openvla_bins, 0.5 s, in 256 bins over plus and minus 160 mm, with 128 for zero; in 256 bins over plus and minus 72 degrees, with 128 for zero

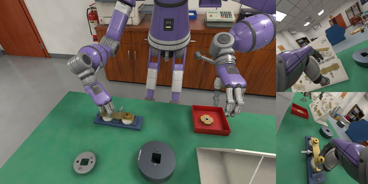R -134 81 640, 4 76 65, 66 47 -59, 20, tips 15 29 124, 23 63 125, 6 63 125, -10 43 56. L 275 50 480, -3 96 27, 0 -27 96, 66, tips 15 -6 124, 24 -87 126, 6 -87 125, -10 -40 66. Base. Camera 534, -5 -76 -65

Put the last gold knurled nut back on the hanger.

127 128 128 133 200 189 12 128 128 128 128 128 128 128 128 128 128 128 128 128 128 128 128 128 128 176 128 128 128 128 128 128 128 128 128 128 128 128 128 128 128
